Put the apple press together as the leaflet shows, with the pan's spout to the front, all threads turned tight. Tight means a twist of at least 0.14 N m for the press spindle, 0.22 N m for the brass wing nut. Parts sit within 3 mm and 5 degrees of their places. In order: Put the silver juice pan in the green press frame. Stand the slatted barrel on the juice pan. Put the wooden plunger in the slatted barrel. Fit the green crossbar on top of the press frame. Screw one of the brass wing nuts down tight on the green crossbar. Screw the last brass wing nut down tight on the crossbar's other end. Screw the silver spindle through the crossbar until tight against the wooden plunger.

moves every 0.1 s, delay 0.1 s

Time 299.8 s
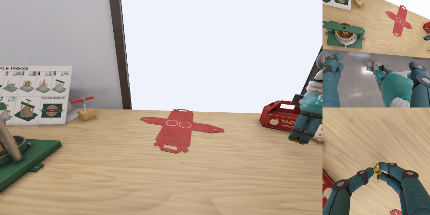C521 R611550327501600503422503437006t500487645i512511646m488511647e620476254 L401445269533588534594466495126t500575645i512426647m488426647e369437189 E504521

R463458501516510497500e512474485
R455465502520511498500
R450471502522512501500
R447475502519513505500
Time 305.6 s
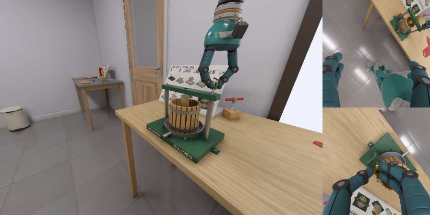C521 R540512334499600500400499499006t500487646i512511646m488510647e589461276 L401445269533588534594466495126t500575645i512426647m488426647e369437189 E504521

R500505500500501500500
R500503500500505500500
R500501499500512500500
R500501499500527500500
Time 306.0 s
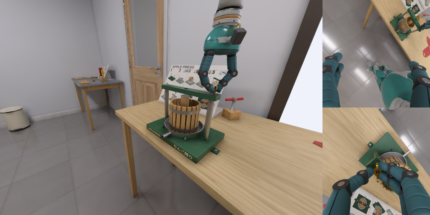C521 R540514334499600500400499504006t500487646i512510646m488510647e589462276 L401445269533588534594466495126t500575645i512426647m488426647e369437189 E504521

R500501499500541500500
R500501499500547500500e501497500
R499501499500549501500
R499501499500549501500
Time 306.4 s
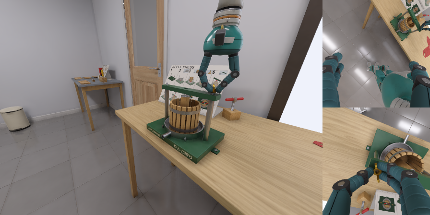C521 R540514333500600501415499553006t500487646i512509646m488511647e589462276 L401445269533588534594466495126t500575645i512426647m488426647e369437189 E504521

R499501499500549501500
R499501499500548500500e499498500
R499501499500545500500
R499501499500528500500
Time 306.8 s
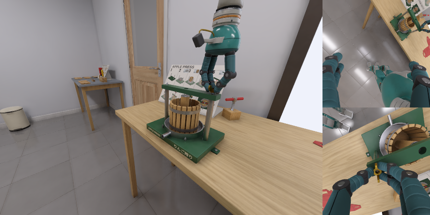C521 R540514333500600501482499598006t500487646i512510646m488511647e589461276 L401445269533588534594466495126t500575645i512426647m488426647e369437189 E504521

R500501499500510500500
hold
hold
R499501500t500508496i500495498m500492496
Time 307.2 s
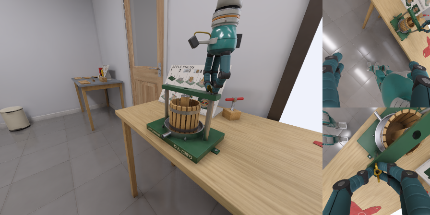C521 R540514333501600501499499600006t500487646i512510646m488511647e589461276 L401445269533588534594466495126t500575645i512426647m488426647e369437189 E504521

R499500501499499501500t500503499i500498499m500497499
R497499501t500499500i500501500m500501500
R494497502t500498500i500502500m500502500
R489495505500500500500t500497500i500504500m500503500
R487495509t500496500i500505500m500504500
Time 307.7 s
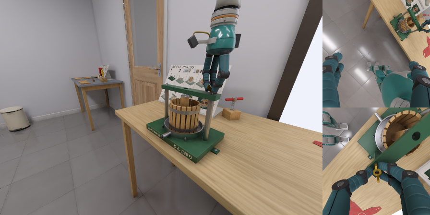C521 R539514333500600500499500600010t500485646i512511646m488513647e587461277 L401445269533588534594467495126t500575645i512426647m488426647e369437189 E504521

R489497516t500489499i500512500m500511499
R494499523t500488499i500513500m500512500
R503500524t500490499
R511501521t500496499
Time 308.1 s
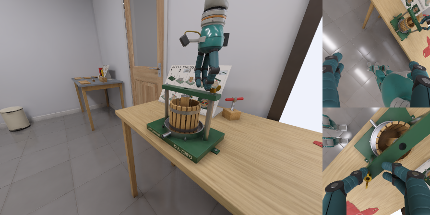C521 R535512341500600500499500600036t500470646i512523646m488524646e576461281 L401445269533588534594467495126t500575645i512426647m488426647e369437189 E504521

R518500513
R522500504t500503499i500501501
R522501493t500504499
R518501485500499499500e528498492
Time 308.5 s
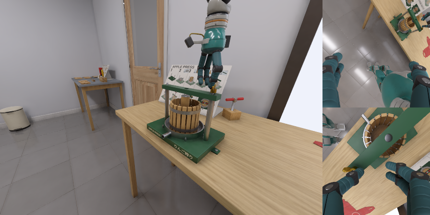C521 R541512346499600500499500600041t500468645i512526646m488527647e577461280 L401445269533588534594466495126t500575645i512426647m488426647e369437189 E504521

R508502480t500501500e525497492
R497501478t500499501
R488501482
R481500489t500497502
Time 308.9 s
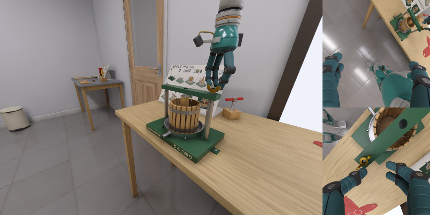C521 R544513338500600500498500600035t500474644i512527647m488527647e587460277 L401445269533588534594466495126t500575645i512426647m488426647e369437189 E504521

R479500498
R479500507t500498501
R486500515
R494500520
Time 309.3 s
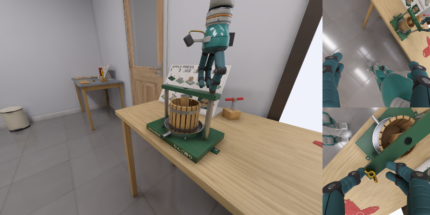C521 R536513337500600500498500600039t500470646i512527647m488527647e582460279 L401445269533588534594467495126t500575645i512426647m488426647e369437189 E504521

R504500521
R512500518500499500500t500503500
R519500510t500504499
R521501501t500505499
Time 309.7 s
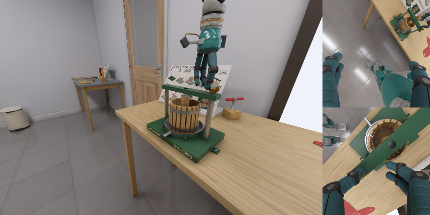C521 R538513346500600499497501600041t500469646i512527647m488527647e575460281 L401445269533588534594466495126t500575645i512426647m488426647e369437189 E504521

R521501492501500500500t500504499
R516501484
R507501479
R496502478e517498493
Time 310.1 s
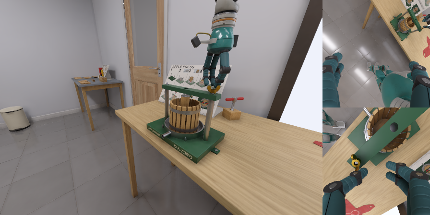C521 R544513343500600501497499600034t500475645i512527647m488527647e583461279 L401445269533588534594466495126t500575645i512426647m488426647e369437189 E504521

R487501483t500497501
R482500489t500496501
R486501495t500495501
hold
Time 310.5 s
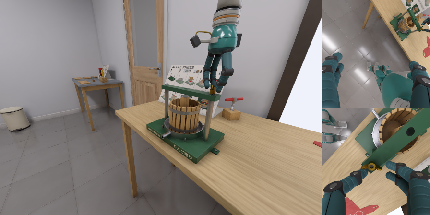C521 R540513335500600500497500600036t500473645i512527647m488527647e586461277 L401445269533588534594466495126t500575645i512426647m488426647e369437189 E504521

Rt500497500
R500500500
R499500501
R492500505t500501500
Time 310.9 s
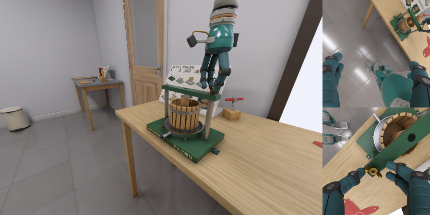C521 R539513335500600500497500600040t500470646i512527647m488527647e586461277 L401445269533588534594466495126t500575645i512426647m488426647e369437189 E504521

R485500510t500502500
R487500516500499500500
R495500520t500503500
R505500520t500504499
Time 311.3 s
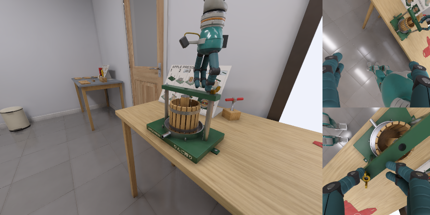C521 R535513341500600500496500600041t500469646i512527647m488527647e577461280 L401445269533588534594467495126t500575645i512426647m488426647e369437189 E504521

R513501517t500505499
R520501509t500506499
R522500500
R520500491
